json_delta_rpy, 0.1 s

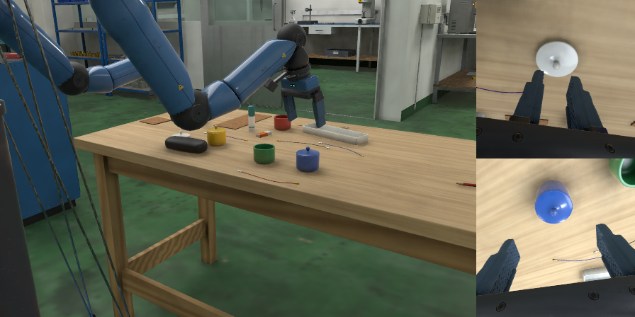R 525 -486 150, 24 -10 -97, 37 93 0, 94. L 665 46 74, 25 -5 -97, 19 98 0, 30. Base. Camera -650 -924 451, 83 46 -31, 48 -88 -3

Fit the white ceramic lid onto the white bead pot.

{}
